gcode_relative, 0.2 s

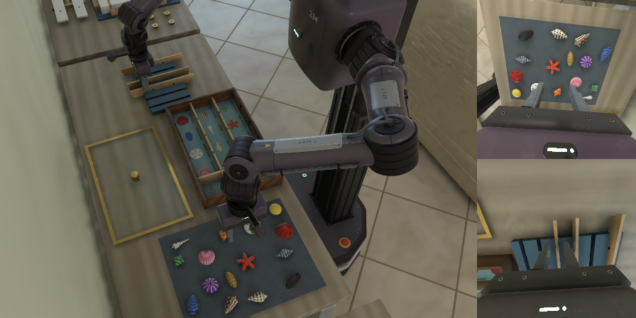R 537 -373 54, 0 0 -100, 4 -100 0, 26. L 463 360 164, 0 0 -100, 100 0 0, 50. Base. Camera 687 898 1198, -23 -57 -79, -93 37 0

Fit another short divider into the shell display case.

T1 G91 G1 X0.6 Y0.6 Z-10.3
